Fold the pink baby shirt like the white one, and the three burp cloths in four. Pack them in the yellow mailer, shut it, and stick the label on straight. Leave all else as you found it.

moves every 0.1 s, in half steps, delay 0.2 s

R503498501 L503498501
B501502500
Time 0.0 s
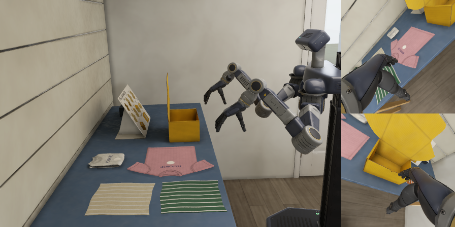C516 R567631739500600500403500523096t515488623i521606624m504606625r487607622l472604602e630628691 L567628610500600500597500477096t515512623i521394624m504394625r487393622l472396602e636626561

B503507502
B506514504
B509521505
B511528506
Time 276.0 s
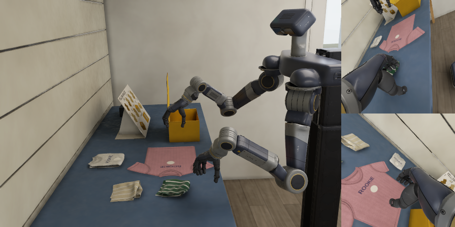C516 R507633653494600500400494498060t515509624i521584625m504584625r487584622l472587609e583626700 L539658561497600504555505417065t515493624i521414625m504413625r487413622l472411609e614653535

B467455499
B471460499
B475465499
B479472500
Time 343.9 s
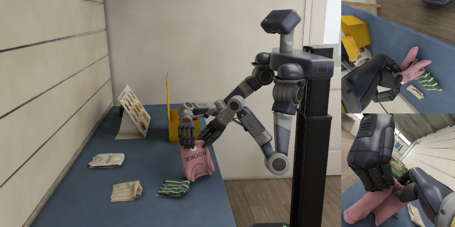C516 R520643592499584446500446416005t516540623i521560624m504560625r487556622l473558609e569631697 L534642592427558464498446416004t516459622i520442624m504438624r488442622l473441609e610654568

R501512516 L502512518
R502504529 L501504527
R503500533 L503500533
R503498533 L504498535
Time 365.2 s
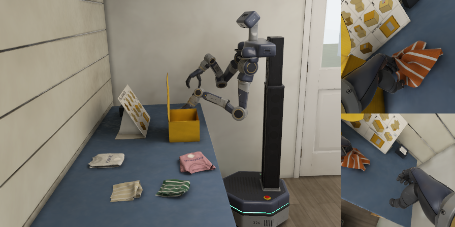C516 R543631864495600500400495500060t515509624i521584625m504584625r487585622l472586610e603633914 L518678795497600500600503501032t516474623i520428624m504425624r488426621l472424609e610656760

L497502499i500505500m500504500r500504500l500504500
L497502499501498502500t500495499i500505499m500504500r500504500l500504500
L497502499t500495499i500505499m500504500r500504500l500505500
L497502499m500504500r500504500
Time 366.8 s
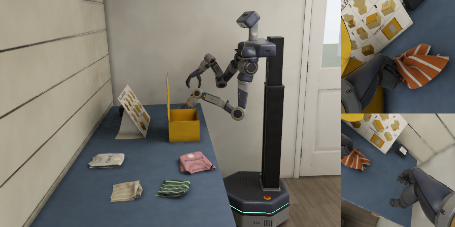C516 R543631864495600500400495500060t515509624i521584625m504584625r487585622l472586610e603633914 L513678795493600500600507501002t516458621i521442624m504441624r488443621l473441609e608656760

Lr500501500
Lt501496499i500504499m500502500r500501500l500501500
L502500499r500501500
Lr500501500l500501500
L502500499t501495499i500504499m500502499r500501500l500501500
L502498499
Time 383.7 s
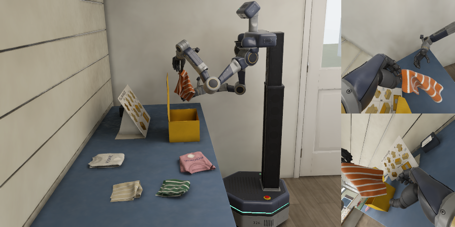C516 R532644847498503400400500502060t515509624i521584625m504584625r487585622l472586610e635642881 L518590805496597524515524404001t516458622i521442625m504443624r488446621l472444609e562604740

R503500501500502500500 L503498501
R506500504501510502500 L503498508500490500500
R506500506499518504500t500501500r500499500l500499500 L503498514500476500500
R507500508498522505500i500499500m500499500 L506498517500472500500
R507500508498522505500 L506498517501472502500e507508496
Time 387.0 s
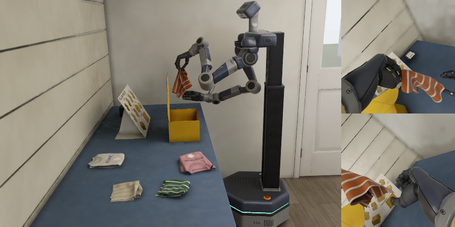C516 R528643850424490436437487577050t515515625i521579625m504580625r487580622l472582610e648630830 L519589824477597508591525468001t515458622i521443624m504443624r488446621l472444609e556600755

hold
hold
hold
hold
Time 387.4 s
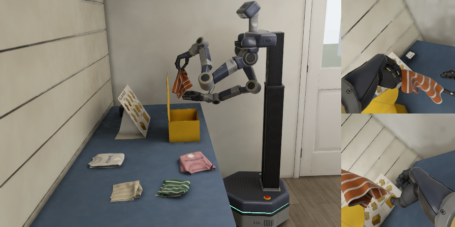C516 R528643850424490436437487577050t515515625i521579625m504580625r487580622l472582610e648630830 L519589824477597508591525468001t515458622i521443624m504443624r488446621l472444609e556600755

hold
hold
hold
hold
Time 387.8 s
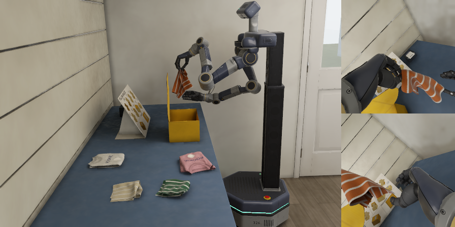C516 R528643850424490436437487577050t515515625i521579625m504580625r487580622l472582610e648630830 L519589824477597508591525468001t515458622i521443624m504443624r488446621l472444609e556600755

hold
hold
hold
hold
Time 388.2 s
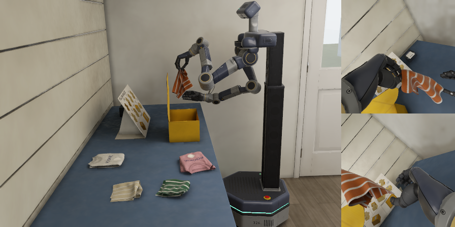C516 R528643850424490436437487577050t515515625i521579625m504580625r487580622l472582610e648630830 L519589824477597508591525468001t515458622i521443624m504443624r488446621l472444609e556600755

hold
hold
hold
hold
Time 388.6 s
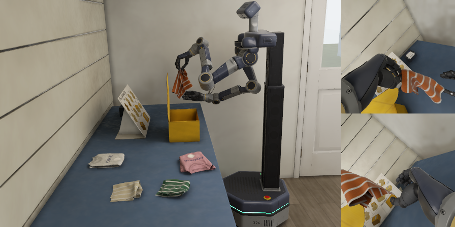C516 R528643850424490436437487577050t515515625i521579625m504580625r487580622l472582610e648630830 L519589824477597508591525468001t515458622i521443624m504443624r488446621l472444609e556600755

hold
hold
hold
hold
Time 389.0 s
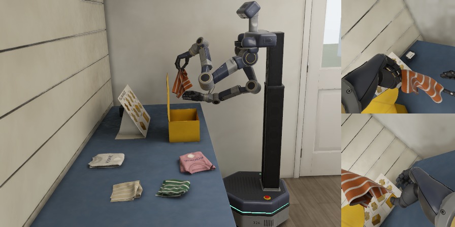C516 R528643850424490436437487577050t515515625i521579625m504580625r487580622l472582610e648630830 L519589824477597508591525468001t515458622i521443624m504443624r488446621l472444609e556600755

hold
hold
hold
hold
hold
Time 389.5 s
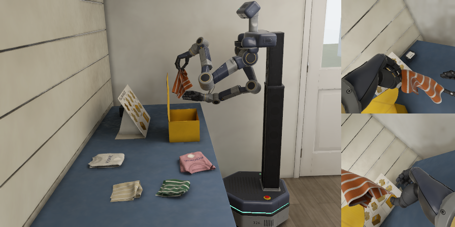C516 R528643850424490436437487577050t515515625i521579625m504580625r487580622l472582610e648630830 L519589824477597508591525468001t515458622i521443624m504443624r488446621l472444609e556600755

R490496489i500499500m500499500r500499500l500499500
R475496477t500501500m500499500r500498500l500498500
R469496472t500505500i500498500m500499500
R471496472t500502500m500498500
R474494473t500504500i500497500l500499500
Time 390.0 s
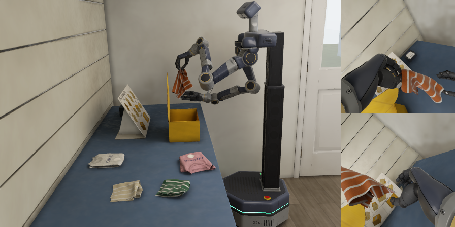C516 R523643846424490436437487577048t515516625i521578625m504579625r487579622l472581610e645630829 L519589824477597508591525468001t515458622i521443624m504443624r488446621l472444609e556600755

R474494473t500500499i500499500m500499500r500498500l500498500
R471494472t500499500i500499500m500499500
R474494473t500499500
R485496486
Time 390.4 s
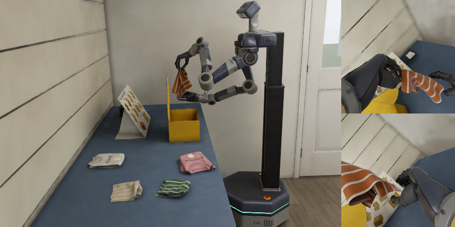C516 R517642839424489436437487577044t515518624i521576625m504577625r487577622l472579610e640629827 L519589824477597508591525468001t515458622i521443624m504443624r488446621l472444609e556600755

R497498497
hold
Rt500503500i500497500m500497500r500498500l500498500
Rt500504500m500499500
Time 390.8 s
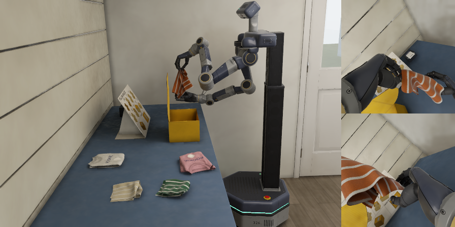C516 R514642837424490436437486577044t515517624i521576625m504577625r487577622l472579610e638628826 L519589824477597508591525468001t515458622i521443624m504443624r488446621l472444609e556600755

Rt500502500m500497500
Rt500504500i500498500m500499500
Rt500503500i500497500m500496500r500496500l500498500
Rt500503500m500499500l500496500
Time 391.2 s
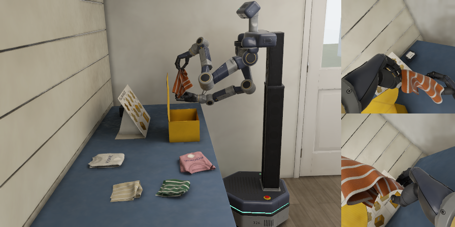C516 R514642837424490436437487577038t515521624i521573625m504574625r487575622l472577610e638628826 L519589824477597508591525468001t515458622i521443624m504443624r488446621l472444609e556600755

Rt500501500m500497500l500499500
Rm500499500l500498500
Rt500503500i500497500m500496500r500497500l500497500
Rm500499500
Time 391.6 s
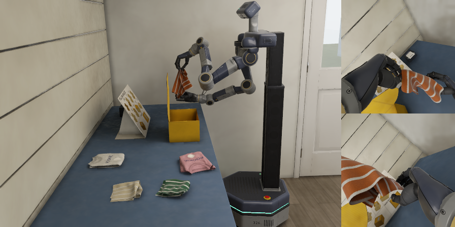C516 R514642837424490436437487577033t515523624i521571625m504571625r487571622l472574610e638628826 L519589824477597508591525468001t515458622i521443624m504443624r488446621l472444609e556600755

Rt500502500m500498500
Rt500504499i500498500
Rt500503500i500497500m500496500r500497500l500497500
Rt500503500m500499500
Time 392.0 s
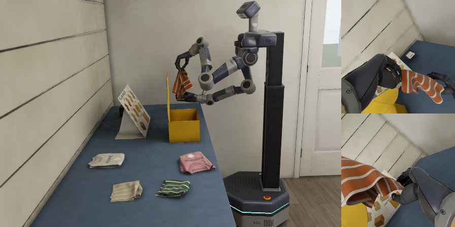C516 R514642837424490436437487577027t515526624i521568625m504569625r487568622l472571610e638628826 L519589824477597508591525468001t515458622i521443624m504443624r488446621l472444609e556600755

Rt500501500m500497500
Rt500503499i500497499
Rt499502500i500497500m500496500r500497500l500496500
Rt500502500i500498500m500500499
Rt500506499i500497500m500499500
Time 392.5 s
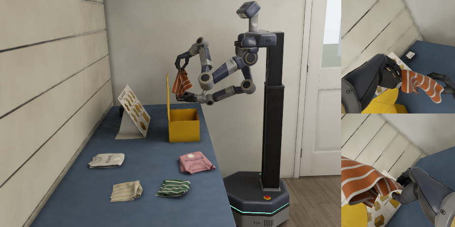C516 R514642837424490436437487577020t516530624i521564625m504565625r487565622l472568610e638628826 L519589824477597508591525468001t515458622i521443624m504443624r488446621l472444609e556600755

Rt501500500i500499500
Rt500503499i500498499m500498500r500497500l500497499
Rt499498501i500501500m500498500
Rt500502500i500499500m500499500l500498500
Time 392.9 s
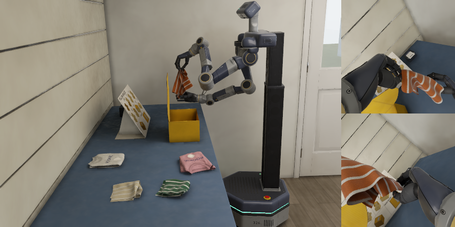C516 R514642837424490436437487577014t516533623i521561625m504564625r487563622l472565610e638628826 L519589824477597508591525468001t515458622i521443624m504443624r488446621l472444609e556600755

Rt500506498i500496499m500499499
Rt500499500i500501500m499500500
Rt500503500i500499500m500499500
Rt500498502i500501501m500498501
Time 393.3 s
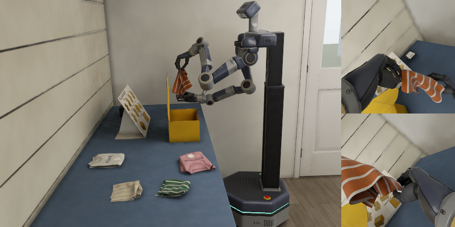C516 R514642837424490436437487577009t515536623i521559624m504562624r487560622l472562609e638628826 L519589824477597508591525468001t515458622i521443624m504443624r488446621l472444609e556600755

Rt500501500m501500500
Rt500506498i500496499m500498499
Rt500499500i501500500m500499500
Rt500500501i500498500m500497500r500498500l500497500
Rt500497502i500501501m500499501r500497500
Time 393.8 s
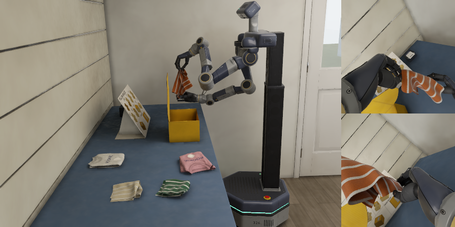C516 R514642837424490436437487577006t515538623i521558625m504561625r487560622l472562609e638628826 L519589824477597508591525468001t515458622i521443624m504443624r488446621l472444609e556600755

Rt500502500i500499500r500496500l500495500
Rt500501500i500499500m500498500r500499500l500499500
Rt500504499i500498500m500499500r500496500l500496500
Rt500502500i500498500m500497500r500496500l500496500
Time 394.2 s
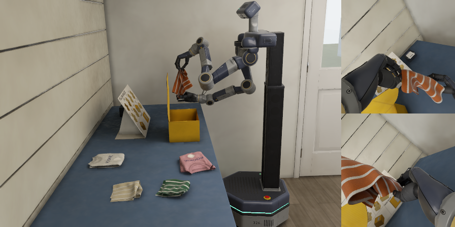C516 R514642837424490436437487577007t515537624i521558625m504560625r487557622l472558610e638628826 L519589824477597508591525468001t515458622i521443624m504443624r488446621l472444609e556600755

Rt500504500i500495500m500495500r500494500l500494500
Rm500495500l501497500
Rt500504500i500495500m500495500r500495499l501495500
Rt500505500i500494499m500495500r500496499
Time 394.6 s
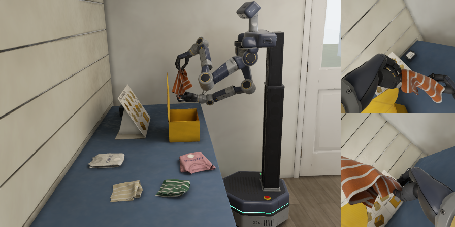C516 R514642837424490436437487577000t515540624i521555625m504555625r487552622l472553610e638628826 L519589824477597508591525468001t515458622i521443624m504443624r488446621l472444609e556600755

Ri500494499m500495500
Rt500507499i500493498m500495499
Rt500507498i499495498m500498499
Rt501512496i499492497m500497498
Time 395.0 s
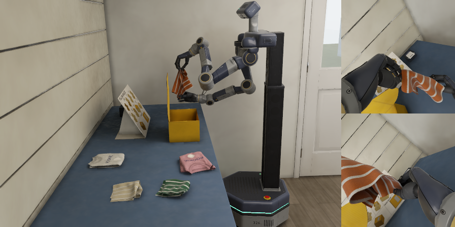C516 R514642837424490436437487577000t515540626i522553626m504550626r487547621l473549610e638628826 L519589824477597508591525468001t515458622i521443624m504443624r488446621l472444609e556600755

Rt502517494i498489496m500496498
hold
hold
hold
hold
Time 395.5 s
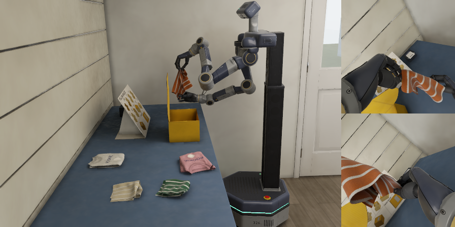C516 R514642837424490436437487577000t514541625i521552626m503549626r487547621l473549610e638628826 L519589824477597508591525468001t515458622i521443624m504443624r488446621l472444609e556600755

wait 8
R503494516511494494500 L502504489504500499500
R505486532520490491500 L502508476507502496500
R505482539524488490500 L503510472507504496500
R504480537526488489500 L504512473507504496500
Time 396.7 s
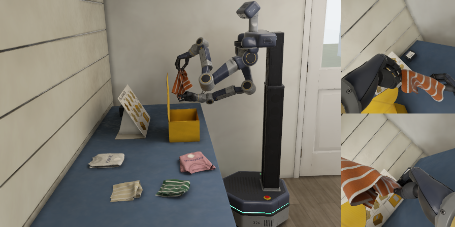C516 R515641840426497433434483573000t514541625i521552626m503549626r487547621l473549610e641632832 L519590821478597511592524468001t515458622i521443624m504443624r488446621l472444609e557603752

R504478537526488489500 L502514474509502495500
R504474535525488492500 L502516476509502495500
R503470533525488492500 L502518476507502496500
R504468530524488490500 L502520476507502496500
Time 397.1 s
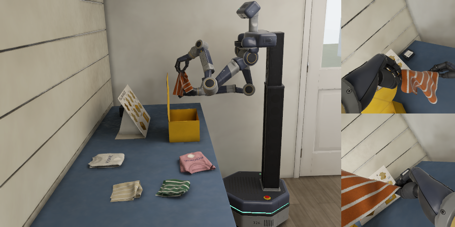C516 R515637848433517427426475562000t514541625i521553626m503549626r487547621l473549610e645640854 L519594816482597517592523467001t515458622i521443624m504443624r488446621l472444609e563609748

R505468526524488490500 L501522478509502497500
R505470526524490490500 L502522480509504497500
R505470526524490490500 L502524482507504496500
R506466523524488490500 L501526485507502496500
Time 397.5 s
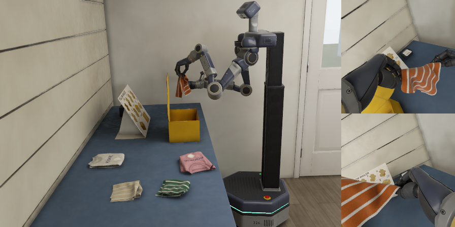C516 R516632853441533426420471552000t514542625i521553626m503549626r487547621l473549610e643642866 L519598812485596523592522467001t515458622i521443624m504443624r488446621l472444609e567614745

R505464520524488490500 L500528487509502495500
R504464518526488489500 L501528489509502495500
R505462513526488489500 L501530489509502495500
R506462511524488490500 L501532491507504496500e532522493
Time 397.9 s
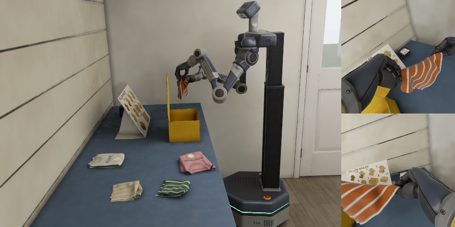C516 R517624859452553431412469537000t514542625i521553626m503549626r487547621l473549610e635640890 L519605809490595530592520466001t515458622i521443624m504443624r488446621l472444609e576622743

R505462509524488490500 L500532494507504496500
R504462507524488490500 L501530496509502497500
R505460502524488490500 L500532500509502497500
R504460501525488492500 L501532502509502495500
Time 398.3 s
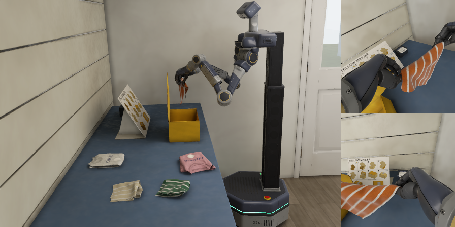C516 R518617861463569438407471524000t514542625i521553626m503549626r487547621l473549610e625632906 L518612807494593536592520465001t515458622i521443624m504443624r488446621l472444609e584627742

R504462499526488491500 L501532504507502496500
R505462496526488489500 L500532506507504496500
R504462494524488490500 L501532508509504495500i499505499
R504464492522490490500 L501528510509502495500
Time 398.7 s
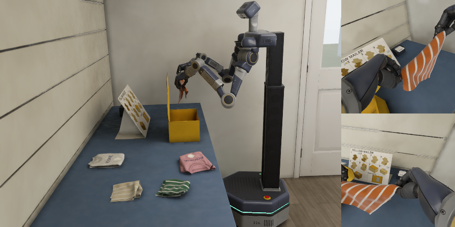C516 R519609861474583450404475510000t514542625i521553626m503549626r487547621l473549610e612620918 L518619809498591542592518464001t516458622i521443624m504443624r488446621l472444609e589631744

R504478492515494495500 L500516506
Re489482510 Lt501494498
Ll500501500
R503498501 Lr500501500
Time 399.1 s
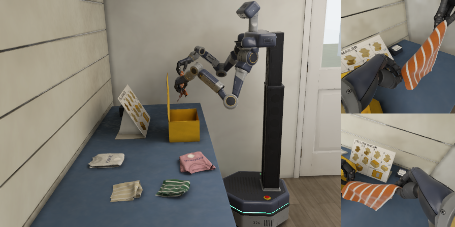C516 R519605861480589459402479502000t514542625i521553626m503549626r487547621l473549610e605611922 L518623810501589545592517464001t515459622i521443625m504443624r488446621l472444609e592633746

hold
Li500505498
hold
hold
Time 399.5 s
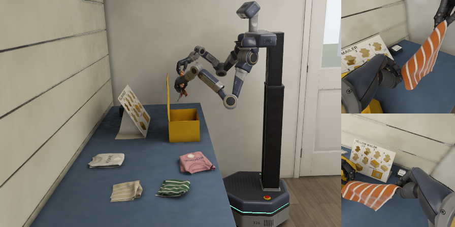C516 R519605861480589459402479503000t514542625i521553626m503549626r487547621l473549610e605611922 L518623810501589545592518464001t515459622i521443625m504443624r488447621l472445609e592633746

hold
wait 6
Lt500499500i500502499m501500500r500497500l500497500
Lt500505501i500497500m500497500r500493500l500494500
Lt500509502i500495501m500496501r500491500l501493500
